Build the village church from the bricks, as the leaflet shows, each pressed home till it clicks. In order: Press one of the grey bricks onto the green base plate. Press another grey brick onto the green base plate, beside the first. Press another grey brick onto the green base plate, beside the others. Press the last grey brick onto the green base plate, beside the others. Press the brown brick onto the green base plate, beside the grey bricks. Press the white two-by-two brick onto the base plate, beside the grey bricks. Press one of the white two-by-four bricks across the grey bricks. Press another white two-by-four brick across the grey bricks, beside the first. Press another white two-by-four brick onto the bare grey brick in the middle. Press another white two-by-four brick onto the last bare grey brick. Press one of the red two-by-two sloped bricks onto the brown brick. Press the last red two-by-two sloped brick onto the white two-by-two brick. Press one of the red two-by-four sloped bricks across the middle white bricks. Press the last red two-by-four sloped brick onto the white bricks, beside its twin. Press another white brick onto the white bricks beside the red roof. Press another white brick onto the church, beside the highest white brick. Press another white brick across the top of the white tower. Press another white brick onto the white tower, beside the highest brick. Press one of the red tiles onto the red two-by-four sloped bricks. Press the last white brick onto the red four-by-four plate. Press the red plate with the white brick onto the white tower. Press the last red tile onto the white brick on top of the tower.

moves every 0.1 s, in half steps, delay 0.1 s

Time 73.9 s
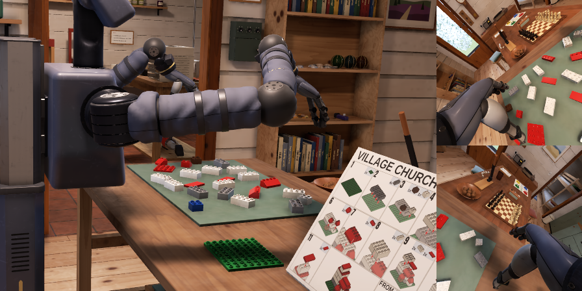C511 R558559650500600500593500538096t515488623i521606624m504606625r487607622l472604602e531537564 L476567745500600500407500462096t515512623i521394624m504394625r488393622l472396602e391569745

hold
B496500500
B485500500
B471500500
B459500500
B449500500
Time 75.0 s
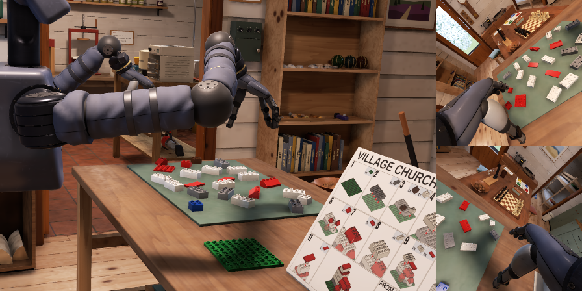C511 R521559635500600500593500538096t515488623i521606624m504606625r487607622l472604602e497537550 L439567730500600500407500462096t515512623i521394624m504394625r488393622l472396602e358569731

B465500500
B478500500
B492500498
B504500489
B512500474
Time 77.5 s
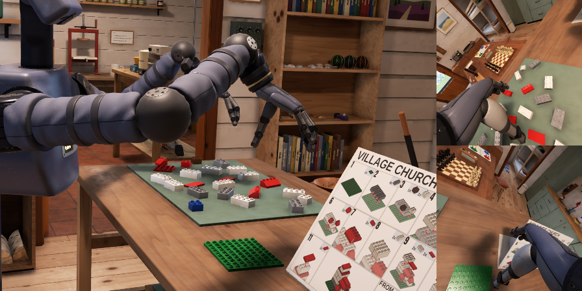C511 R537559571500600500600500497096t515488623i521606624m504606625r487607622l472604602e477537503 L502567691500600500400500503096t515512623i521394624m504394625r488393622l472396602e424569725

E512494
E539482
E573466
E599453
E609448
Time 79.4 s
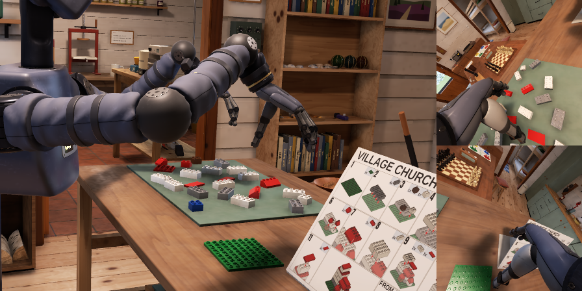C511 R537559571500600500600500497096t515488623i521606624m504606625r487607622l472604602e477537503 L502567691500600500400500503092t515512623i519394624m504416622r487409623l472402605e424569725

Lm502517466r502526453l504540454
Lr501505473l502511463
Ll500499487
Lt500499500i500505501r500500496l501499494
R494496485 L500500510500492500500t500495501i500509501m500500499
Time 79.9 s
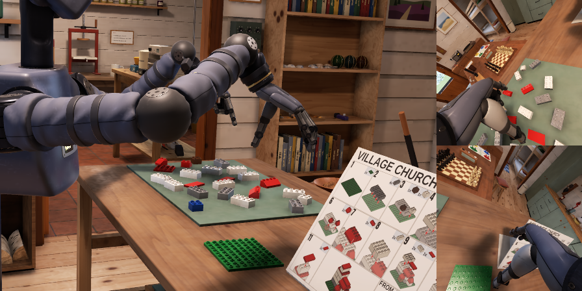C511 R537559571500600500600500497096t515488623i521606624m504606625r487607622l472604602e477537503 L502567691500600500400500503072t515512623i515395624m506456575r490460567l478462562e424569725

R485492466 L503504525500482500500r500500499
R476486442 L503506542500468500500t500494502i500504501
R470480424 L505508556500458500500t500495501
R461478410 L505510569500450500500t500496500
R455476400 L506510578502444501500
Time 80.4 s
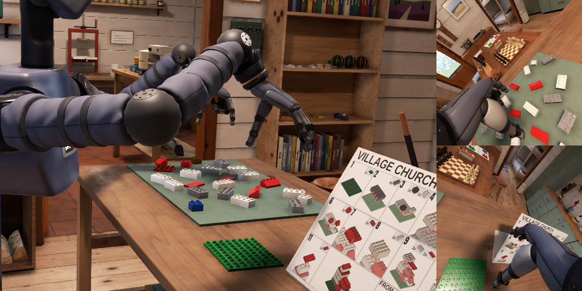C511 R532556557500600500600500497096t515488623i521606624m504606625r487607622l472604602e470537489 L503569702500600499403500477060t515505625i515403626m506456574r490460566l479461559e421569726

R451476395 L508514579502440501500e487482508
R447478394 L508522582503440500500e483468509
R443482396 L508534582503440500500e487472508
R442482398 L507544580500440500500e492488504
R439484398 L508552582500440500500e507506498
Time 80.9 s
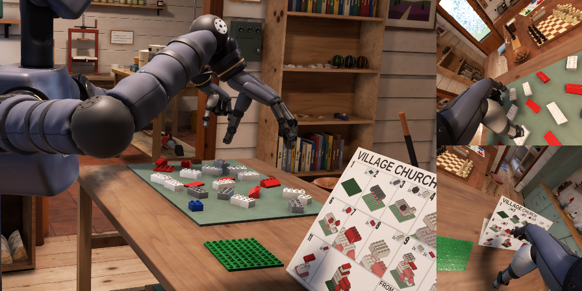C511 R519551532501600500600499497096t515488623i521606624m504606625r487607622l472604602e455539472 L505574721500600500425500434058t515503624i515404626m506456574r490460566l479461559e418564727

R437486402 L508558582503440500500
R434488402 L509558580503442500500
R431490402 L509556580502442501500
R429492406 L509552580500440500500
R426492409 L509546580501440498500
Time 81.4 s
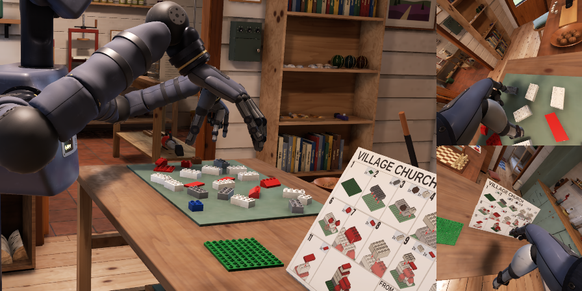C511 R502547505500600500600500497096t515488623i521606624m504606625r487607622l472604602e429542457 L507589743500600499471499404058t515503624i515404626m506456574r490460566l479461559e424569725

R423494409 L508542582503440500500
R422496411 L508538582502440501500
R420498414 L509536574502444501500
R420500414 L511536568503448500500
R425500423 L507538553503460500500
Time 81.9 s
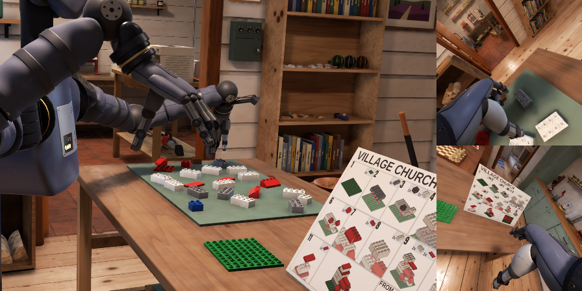C511 R481546481500600500600500497096t515488623i521606624m504606625r487607622l472604602e400546452 L509600765500600499526499403058t515503624i515404626m506456574r490460566l479461559e441574718

R437500434e431516508 L505540536502472501500
R452498451e454514508 L505534519502486501500
R467498465e470510507 L505522506
R480500480e484504505 L502510501501500498500
R492500491e495504504
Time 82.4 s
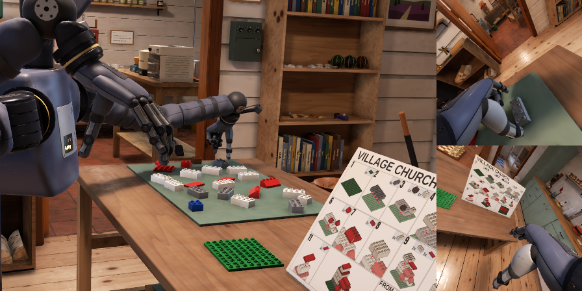C511 R466546465500600500600500497096t515488623i521606624m504606625r487607622l472604602e382550454 L510609774499600500547500412058t515503624i515404626m506456574r490460566l479461559e452572712

Re500502500
hold
hold
L501500498
hold
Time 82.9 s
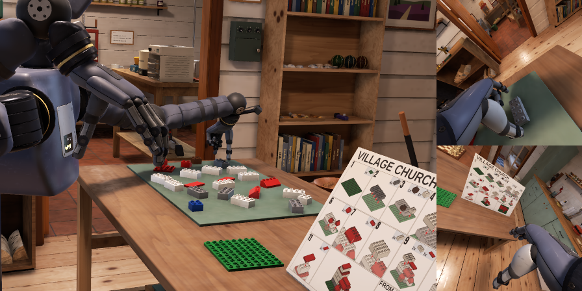C511 R465546464500600500600500497096t515488623i521606624m504606625r487607622l472604602e382550454 L510609774500600500547500412058t515503624i515404626m506456574r490460566l479461559e452572712

hold
L501512496t500497500
L500526493t500494500i500503499
L501530496
L500526500t500494500i500503499
L500518500t500494500i500506500
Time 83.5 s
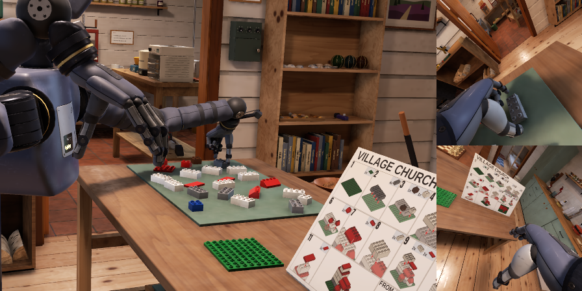C511 R465546464500600500600500497096t515488623i521606624m504606625r487607622l472604602e382550454 L510614773500600500547500411052t515498624i515407625m506456574r490460566l479461559e451574711

L500510497t500494500i500507500
Lt500495500i500507500
L500500500t500495500i500506500
Lt500496500i500506500
Lt500493500i500508500
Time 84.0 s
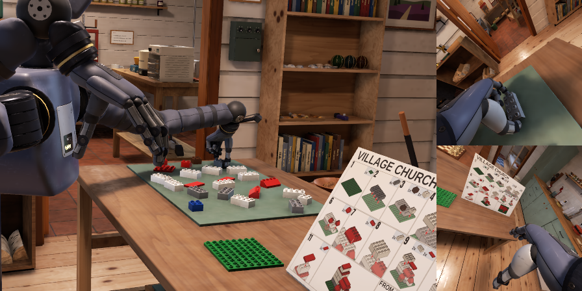C511 R465546464500600500600500497096t515488623i521606624m504606625r487607622l472604602e382550454 L510616773500600500547500412040t515491624i515416625m506456574r490460566l479461559e451575711

L500496500t501476497i502525497m500500498r500500498l500499498
L500478497t503459490i504540490m500500497r500500497l501500497
L500456487500502500500t504454487i505544487m500500497l501500497
L503448457500510500500t504453486i505545485m500500497r500500497l501500497
L504454422500518500500m500500497r500500497
L506474396500526500500m500500497l500500498e457524517
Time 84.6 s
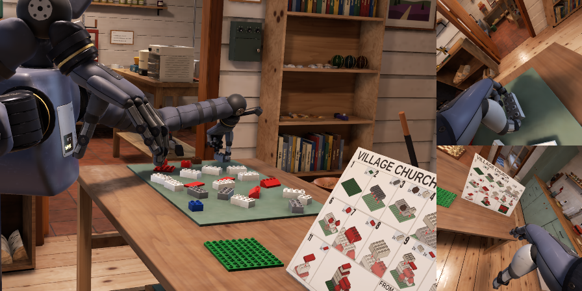C511 R465546464500600500600500497096t515488623i521606624m504606625r487607622l472604602e382550454 L511609769500600500544500410037t516489624i513417625m506456571r490460563l479461556e449575713

L508492380499530502500m500500497r500500497l500500498e462526511
L508498373499530502500e470514510
L510498372497530500500t502455486i508547485m500500497r500499497l500499498e475482519
L508500370497532500500e483456525
L505502371497532500500m500500497l500499498e497456518
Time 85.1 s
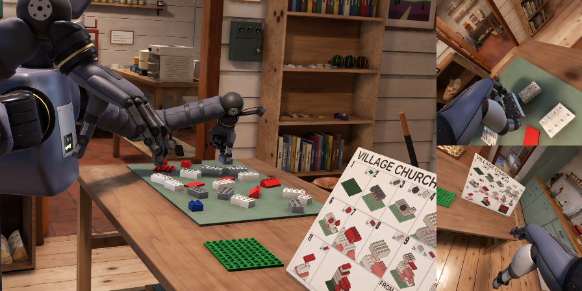C511 R465546464500600500600500497096t515488623i521606624m504606625r487607622l472604602e382550454 L513605738501600501519501402036t516488624i513417625m506456567r490460559l479460553e439578717

L505502371497530500500e512462507
L507500372497530500500t502455486m500499498r500499499l500499499e524466498
L508500373499532502500e534470491
L510500372499532502500e546472482
L508498370497530500500r499499499e550476478
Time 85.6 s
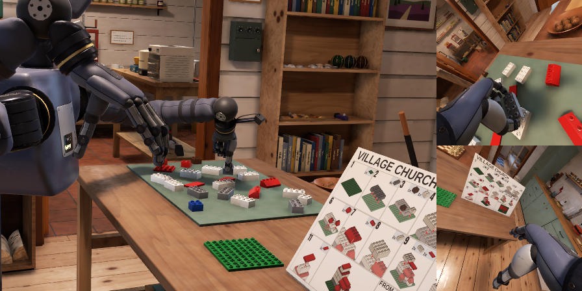C511 R465546464500600500600500497096t515488623i521606624m504606625r487607622l472604602e382550454 L514605703500600501490501401037t514488624i514416625m506456563r490459557l478459551e443568718

L508498370497530500500e556478470
L508498373497532500500e560482460
L508498373499532502500e562486454
L508498373499530502500e566484447
L510500372497530500500e566470442
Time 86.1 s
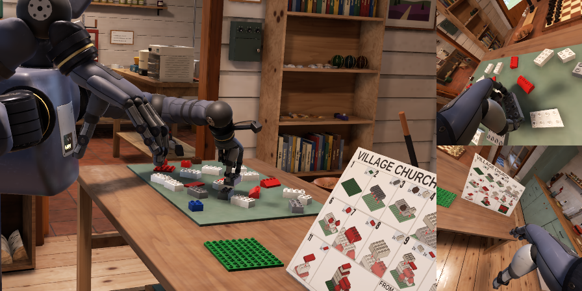C511 R465546464500600500600500497096t515488623i521606624m504606625r487607622l472604602e382550454 L517605669500600501462501408037t513488624i514416625m506455563r490458556l478459551e458563709

L510498372498532499500e566450437
L508498373500532500500e563438430
Re498500499 L506498374500530500500t505456486r500499500l500499500e560430418
L507498375499530502500e552428412
L508498373499530502500e546456407
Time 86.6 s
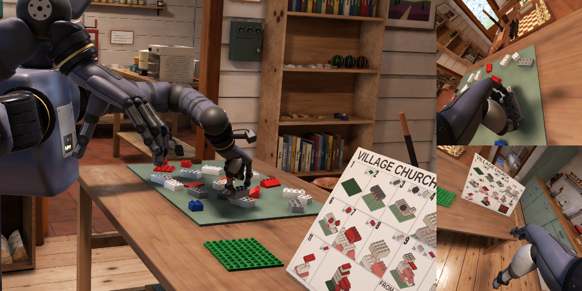C511 R465546464500600500600500497096t515488623i521606624m504606625r487607622l472604602e382550454 L519605631500600501435501424037t513488624i514416625m506455563r490457556l478458551e479546685

L508498373498530499500e539486406
L507500375498532499500e531496410
L507500375498532499500e525498408
L508498373498530499500e520502405
L507498375500530500500t506456486e513502407
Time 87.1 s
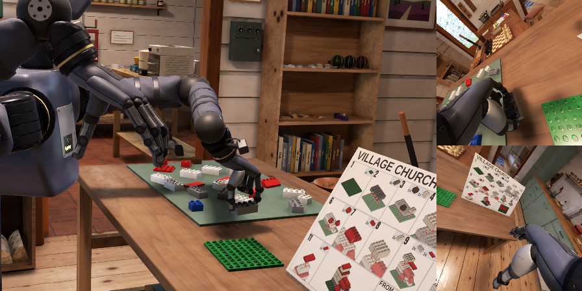C511 R465546464500600500600500497096t515488623i521606624m504606625r487607622l472604602e382550454 L521605600500600500418500443037t513487624i514416625m506455563r490457556l478458551e486543664

L507502382500530500500e507504412
L506506396498526499500
L505516424498518499500e500524444
L504526452497512500500e499530464
L503524477
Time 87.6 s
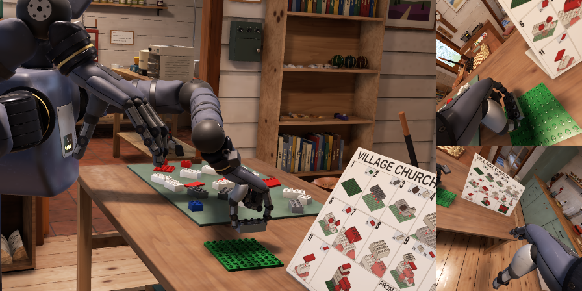C511 R465546463500600500600500497096t515488623i521606624m504606625r487607622l472604602e382550454 L523606571500600501406500465037t514487624i514416625m506455563r490457556l478458551e488546641

L501516496498502499500
L499508502
hold
hold
L502500501
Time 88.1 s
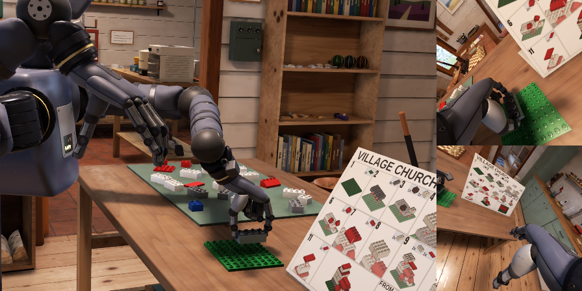C511 R465546464500600500600500497096t515488623i521606624m504606625r487607622l472604602e382550454 L523610568500600500406500467037t514487624i514416625m506455563r490457556l478458551e488549639

hold
hold
hold
L497510500497498500500
L497518500497496500500
L498522499
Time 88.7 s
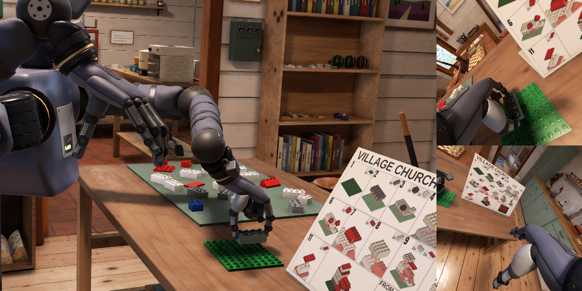C511 R465546464500600500600500497096t515488623i521606624m504606625r487607622l472604602e382550454 L523611568500600499406500467037t514487624i514416625m506455563r490457556l478458551e488550640

L498518499
L500514500498500499500
L500510500
L499508502
L500506500
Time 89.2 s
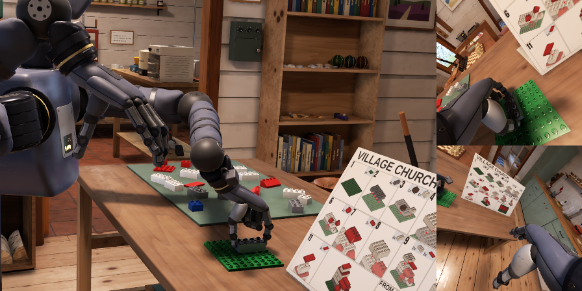C511 R465546464500600500600500497096t515488623i521606624m504606625r487607622l472604602e382550454 L523615568500600498406500466037t514487624i514416625m506455563r490457556l478458551e488553639

L500504500
hold
hold
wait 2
L502512501
R500500500 L502522501500500503500
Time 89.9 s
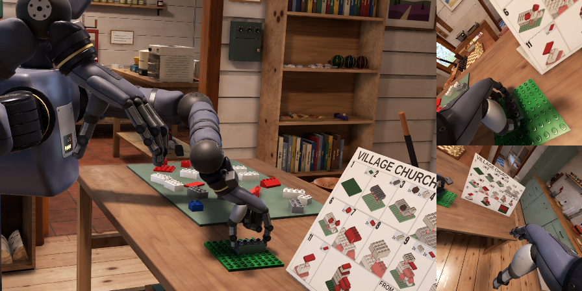C511 R465546464500600500600500497096t515488623i521606624m504606625r487607622l472604602e382550454 L523616568500600498406500466037t514487624i514416625m506455563r490457556l478458551e488553639

L502530501499500504500
L502536501498500506500
L502534501
L500530503501500506500
L499516502503500502500i507547486
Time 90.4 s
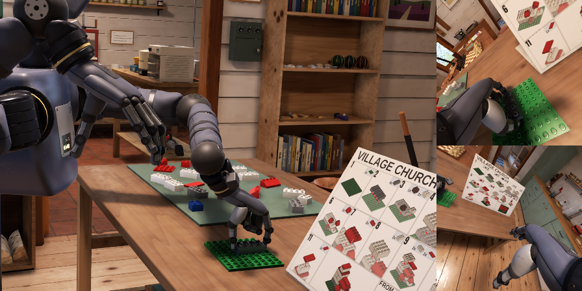C511 R464546464500600500600500497096t515488623i521606624m504606625r487607622l472604602e382550454 L523617568499600496406498466037t514487624i514416624m506455563r490457556l478458551e488555640

L499502502503500500500
L500500500501500498500
hold
hold
hold
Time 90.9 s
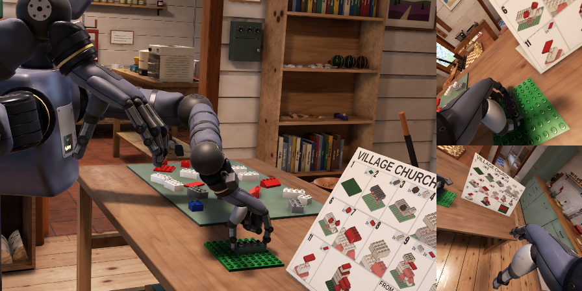C511 R465546464500600500600500497096t515488623i521606624m504606625r487607622l472604602e382550454 L523617568500600498406499466036t514487624i513415624m506455563r490457556l478458551e488554639

L502494501
L502486501e500484503
L502474501
L504464505503500500500
L515452524
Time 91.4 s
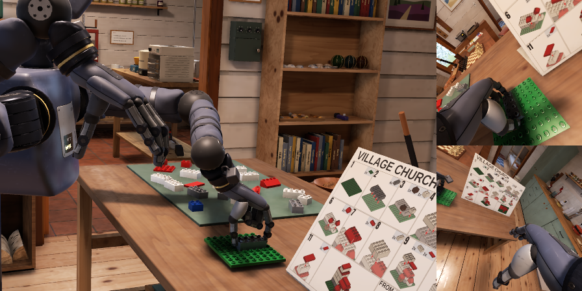C511 R465546464500600500600500497096t515488623i521606624m504606625r487607622l472604602e382550454 L523613568500600498406499466036t515487624i513416624m506455563r490457556l478458551e488552640

L529444545
L546462575
L559488595e498488579
L565506602t503456486e494496581
L563514598498500499500e492506574
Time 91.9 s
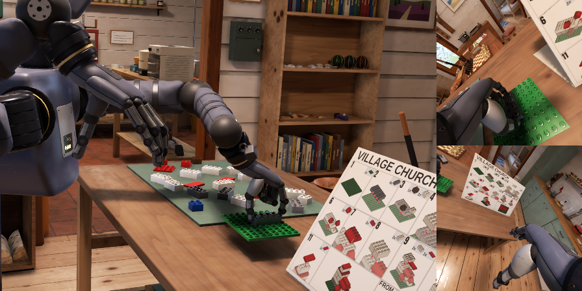C511 R465546464500600500600500497096t515488623i521606624m504606625r487607622l472604602e382550454 L534605585500600499406499466036t515487624i513416624m506455563r490457556l478458551e488546653

L551530582e491512558
L537542561e494520538
L522544534
L510538513
L500528503
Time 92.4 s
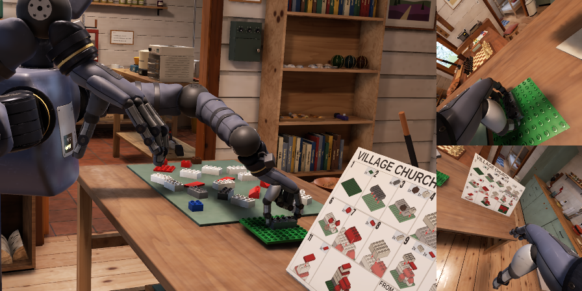C511 R465546464500600500600500497096t515488623i521606624m504606625r487607622l472604602e382550454 L545614602500600498406499466036t515487624i513415624m506455563r490457556l478458551e486550666

L498516499t502456486
hold
hold
hold
L500502500500500500500t501466492i506537493
L499500502t500488499i502513500
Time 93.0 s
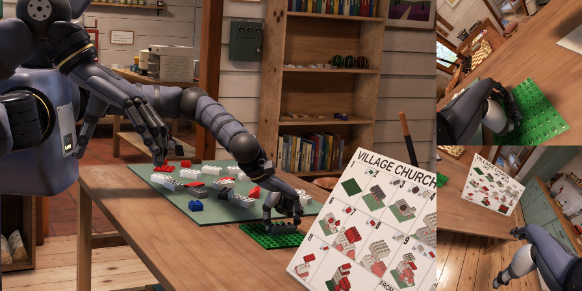C511 R465546464500600500600500497096t515488623i521606624m504606625r487607622l472604602e382550454 L545617602500600498406499466036t514487624i513415624m506455563r490457556l478458551e486552666

L499498502t500501500i500499500
L500496500t500502500i498498500
L502478501500498500500t501502500i499496500
L502460507502494501500t500503500i499496500
L508448526503482500500t501513499i501490500m500501505r500501502l501502503
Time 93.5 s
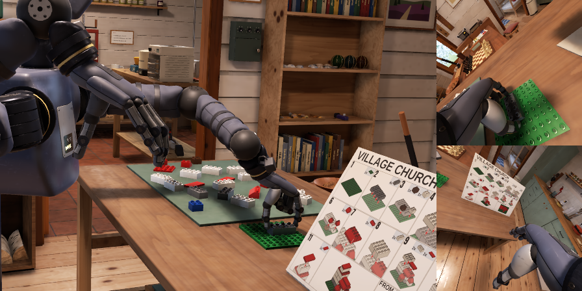C511 R465546464500600500600500497096t515488623i521606624m504606625r487607622l472604602e382550454 L545613603500600499407499464042t514491624i512411625m506455563r490457556l478458551e486550666

L516448545503468500500t501514500i502488501m500502507r500502506l500501503e499468502
Re500500500 L522466564502456501500i502493501m500502508r500501504l500501504
L526484575500448500500t500504500i502500500m500500506l501503504
L528494579500444500500i501504500m500499504r500502504l501502504
L527498581502444501500t500499500i501500499m500499503
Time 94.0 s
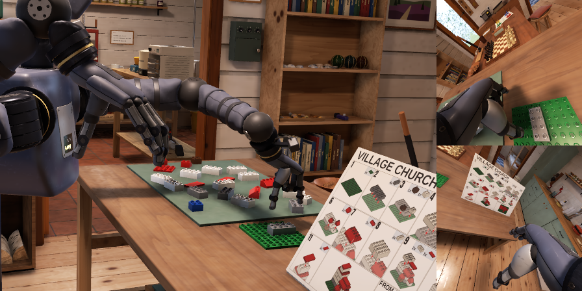C511 R465546464500600500600500497096t515488623i521606624m504606625r487607622l472604602e382550454 L551605620500600499429499429057t515504624i515406627m506457572r490459561l478461557e486546668

L526496578502444501500i500497498
L526496578500444500500i500496498r500500502l501500502
L525496579501444498500i500496498
L525498579503444500500i500496498r500499501
L524502574502448501500i500496498
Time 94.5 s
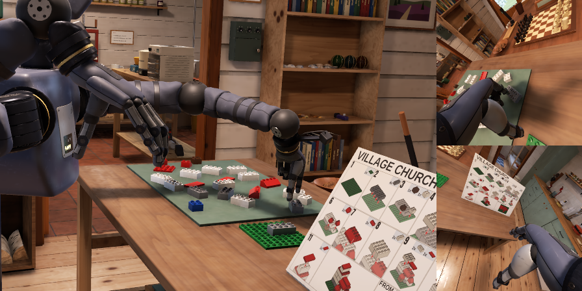C511 R465546464500600500600500497096t515488623i521606624m504606625r487607622l472604602e382550454 L557604639500600500469500405056t515504624i515407627m506457574r490461566l479461559e486548666

L523506563500456500500i500496498
L516516548501466498500i500496498
L509524532501478498500i500496498
L505524516501490498500i500496498
L504518505i500496498
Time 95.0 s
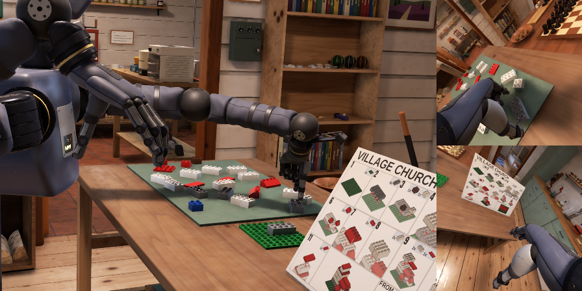C511 R465546464500600500600500497096t515488623i521606624m504606625r487607622l472604602e382550454 L561608652500600500501500400056t515504624i515408627m506457574r490460566l479461560e487552658

Li500496498
L498500499500500500500i500496498
Li500496498
L500500500i500495498
Li500495498
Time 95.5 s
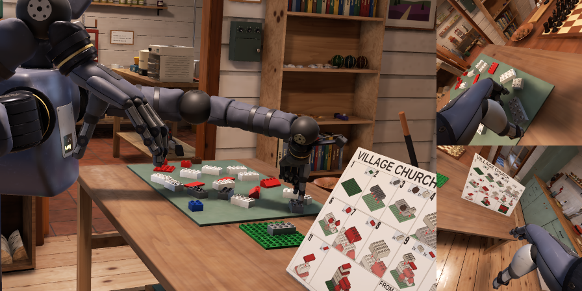C511 R465546464500600500600500497096t515488623i521606624m504606625r487607622l472604602e382550454 L561609652500600500502500400056t515504624i515408627m506457574r490460566l479461560e487553658

L500500500
L500502500t500495500i500494498
L496512499500498500500t500494500i500495498e500498500
L492524497t500494500
L494526498500498500500t500494500i500496498
L497526500t500494500i500496498
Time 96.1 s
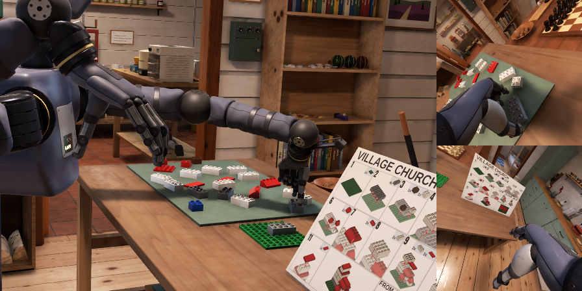C511 R465546464500600500600500497096t515488623i521606624m504606625r487607622l472604602e382550454 L561612652500600500503500400051t515498624i515407627m506456574r490460566l479461560e487554658

L500520500t500494500i500496498
L498512499t500495500i500491498
Lt500495500
Lt500495500
Lt500496500
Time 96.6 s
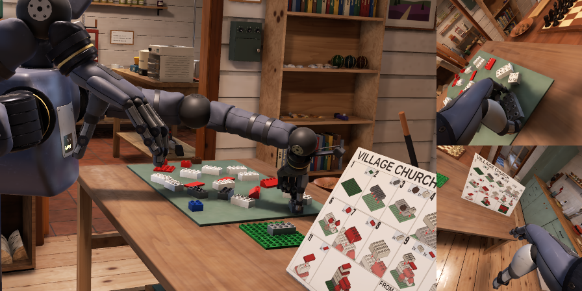C511 R465546464500600500600500497096t515488623i521606624m504606625r487607622l472604602e382550454 L560616652500600500503500400046t515490624i515400626m506456574r490460566l479461560e487556657

Lt500497500
Lt500497500
Lt500492499i500510502m500500499l500500499
Lt500499500i500502500m500500501l500499500
Li500508499m500500501
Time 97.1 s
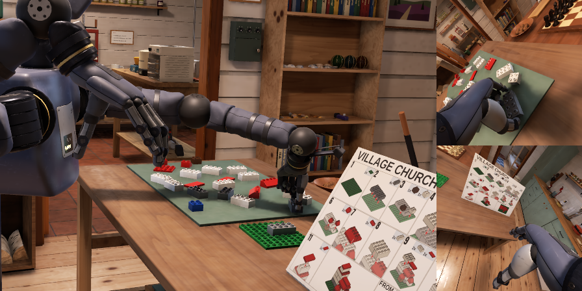C511 R465546464500600500600500497096t515488623i521606624m504606625r487607622l472604602e382550454 L560616652500600500503500400041t515484624i515401626m506456574r490460566l479461560e487556657

Lt501490499i500504501m500500499
Lt502473494i501524501m500500497r500500497l500500498
Lt504458486i503541497
Li503546496m500500497r500500497l501500497
Lt504460485i503546494m500500497r500500497l501499498
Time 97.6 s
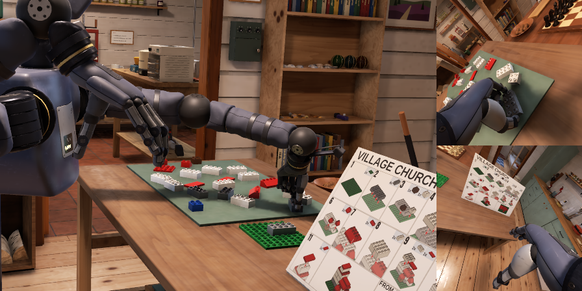C511 R465546464500600500600500497096t515488623i521606624m504606625r487607622l472604602e382550454 L560616652500600500503500400033t516480624i516408627m506456572r490460564l478460558e487556657

Lt504459485m500500497l501499498
Lt504459484m500500497r500500497l500500498
Lm500500497r500500497l500500498
hold
Lm500500497r500499497l500499498
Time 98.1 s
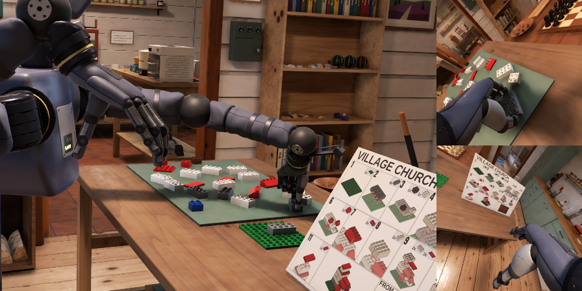C511 R465546464500600500600500497096t515488623i521606624m504606625r487607622l472604602e382550454 L560616652500600500503500400033t515480624i516409627m506456568r490460560l479460555e487556657

hold
Lm500500497l500499498
L500490500
L500468497500502500500t505459484m500499498r500499499l500499498
L496452482500512500500
L490448457500526500500
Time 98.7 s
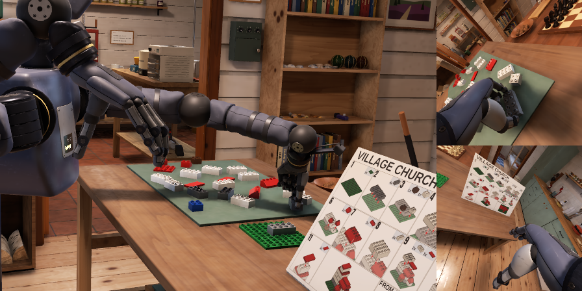C511 R465546464500600500600500497096t515488623i521606624m504606625r487607622l472604602e382550454 L560613652500600500503500400033t515480624i516409627m506456563r490459557l478458552e487554658

L484460435500540500500r499498499
L483480419500550500500
L482494411500556500500e498486509
L481498410500556500500e500482500
L479498409500556500500
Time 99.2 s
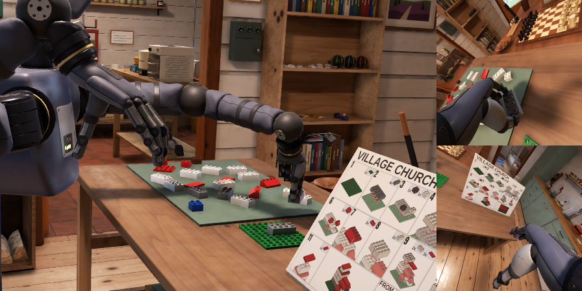C511 R465546464500600500600500497096t515488623i521606624m504606625r487607622l472604602e382550454 L557605634500600500465500406033t515480624i516409627m506455563r489457556l478458551e487549663

L479496409499556502500
L482496408499556502500
L482498411500556500500
L480500414498554499500
L482502421497550500500e502492487
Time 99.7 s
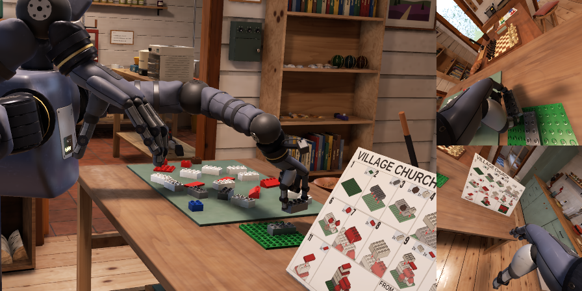C511 R465546464500600500600500497096t515488623i521606624m504606625r487607622l472604602e383551454 L551604609500600501423500436033t515480624i516409627m506455563r489457556l478458551e487547660

L486512436499540502500e501500488
L491522456500528500500e502512487
L494528475498516499500e501514496
L497520490
L498512499
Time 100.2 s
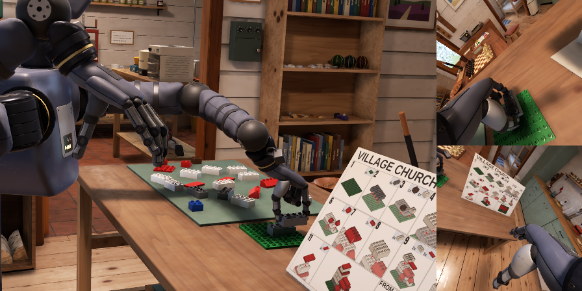C511 R465546464500600500600500497096t515488623i521606624m504606625r487607622l472604602e382550454 L548608594500600500406500465033t515480624i516409627m506455563r489457556l478458551e488548657

L500504500500500500500
hold
hold
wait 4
L493510500499496502500
L486518502498492503500
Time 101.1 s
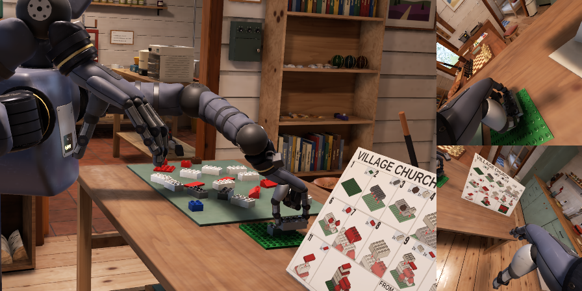C511 R465546464500600500600500497096t515488623i521606624m504606625r487607622l472604602e382550454 L548610594500600500406500465033t515480624i516409627m506455563r489457556l478458551e488549657

L488522503
L494518505
L498514503
L500510503t506459484i502544494
L500508500
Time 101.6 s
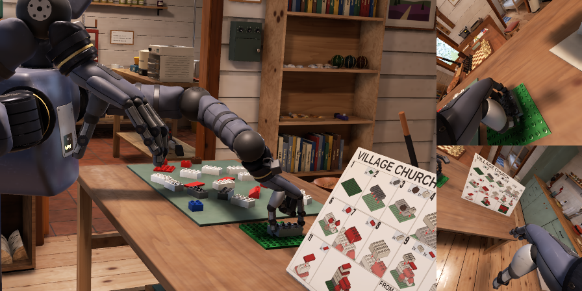C511 R465546464500600500600500497096t515488623i521606624m504606625r487607622l472604602e382550454 L546615595499600499408498462033t515480624i516409627m506455563r489457556l478458551e488552657

L500508500
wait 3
Lt502458484
hold
hold
L499498502500504500500
L498496503500506500500
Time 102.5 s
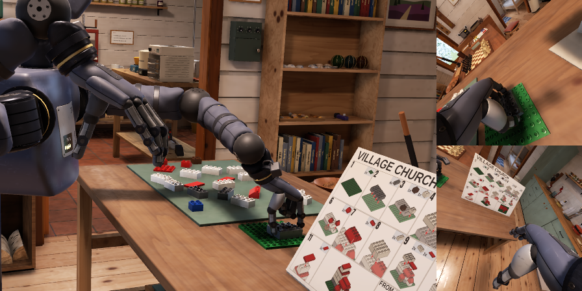C511 R465546464500600500600500497096t515488623i521606624m504606625r487607622l472604602e382550454 L546616594499600499408498462033t518481624i513409627m506455563r489457556l478458551e488552657

L499496504500508500500t501459484i505544494
L500498503500508500500
L500504500
L500508500
hold
